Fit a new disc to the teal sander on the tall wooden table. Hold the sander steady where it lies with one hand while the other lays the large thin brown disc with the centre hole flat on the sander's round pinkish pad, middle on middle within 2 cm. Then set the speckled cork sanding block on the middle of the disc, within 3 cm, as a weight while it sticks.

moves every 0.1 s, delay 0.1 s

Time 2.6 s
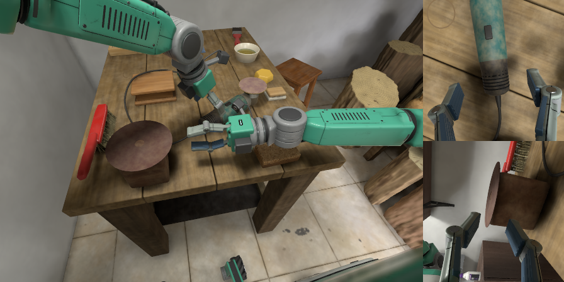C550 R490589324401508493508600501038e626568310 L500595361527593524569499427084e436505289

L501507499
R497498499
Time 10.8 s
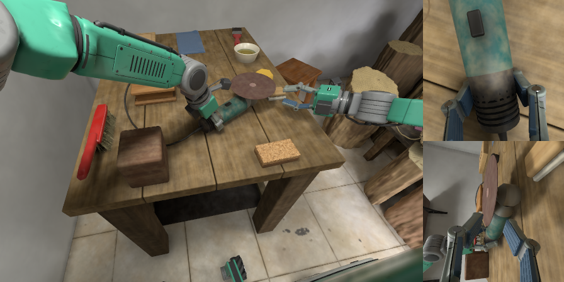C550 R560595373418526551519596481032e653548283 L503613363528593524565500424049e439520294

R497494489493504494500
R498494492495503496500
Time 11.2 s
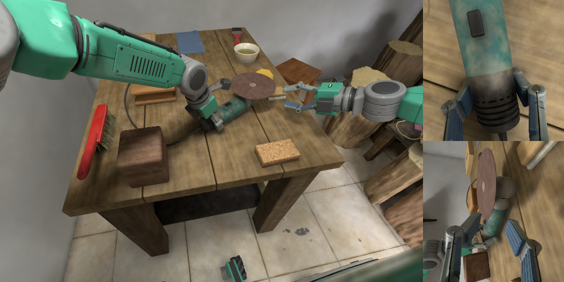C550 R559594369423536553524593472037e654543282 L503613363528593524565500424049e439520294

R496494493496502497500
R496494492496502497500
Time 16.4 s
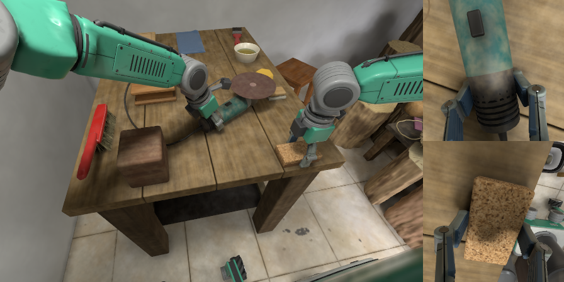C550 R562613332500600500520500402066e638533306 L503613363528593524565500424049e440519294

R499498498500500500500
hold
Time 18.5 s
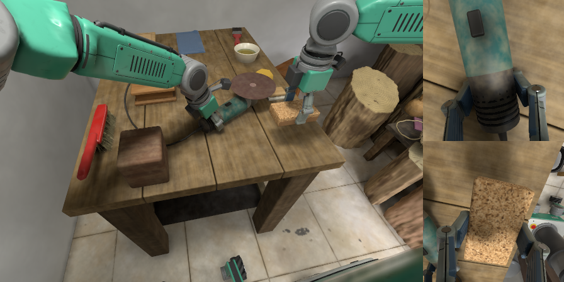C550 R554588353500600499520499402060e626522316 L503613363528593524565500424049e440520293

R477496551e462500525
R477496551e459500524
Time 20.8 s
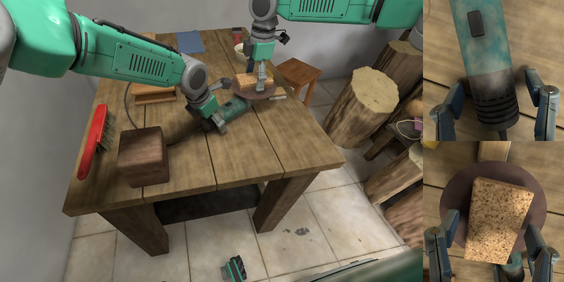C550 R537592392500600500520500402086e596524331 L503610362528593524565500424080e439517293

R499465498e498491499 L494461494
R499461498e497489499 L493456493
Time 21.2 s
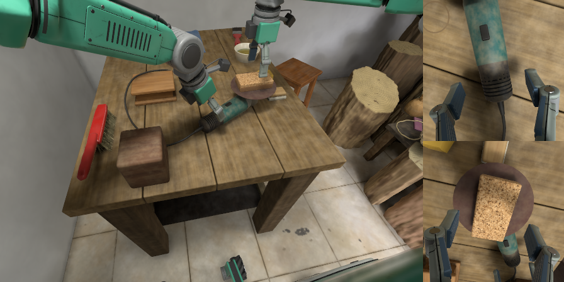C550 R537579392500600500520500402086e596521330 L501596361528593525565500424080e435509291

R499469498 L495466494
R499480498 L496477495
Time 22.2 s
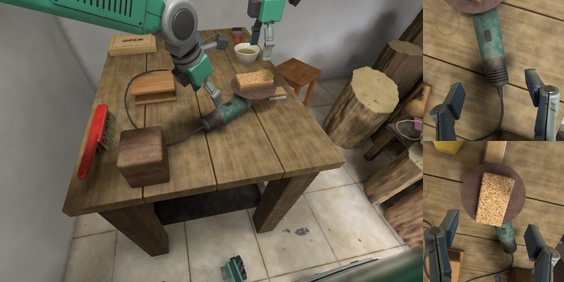C550 R537569392500600500520500402086e595515329 L499584359528593524565500424080e432499287

hold
hold
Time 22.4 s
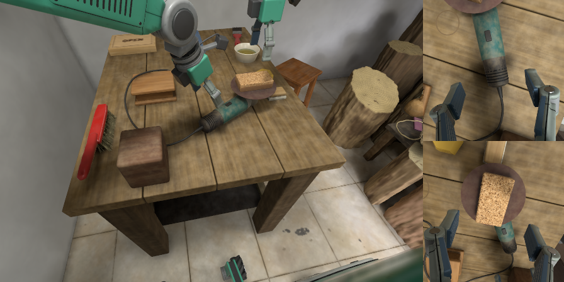C550 R537569392500600500520500402086e595515329 L499584359528593524565500424080e432499287

hold
hold
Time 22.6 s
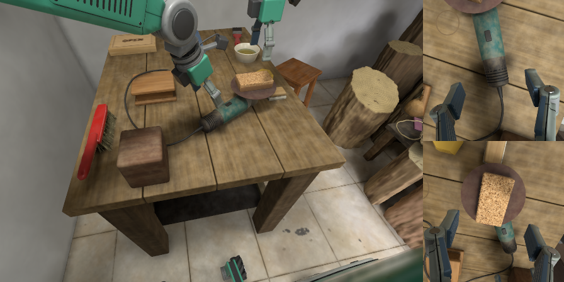C550 R537569392500600500520500402086e595515329 L499584359528593524565500424080e432499287

done
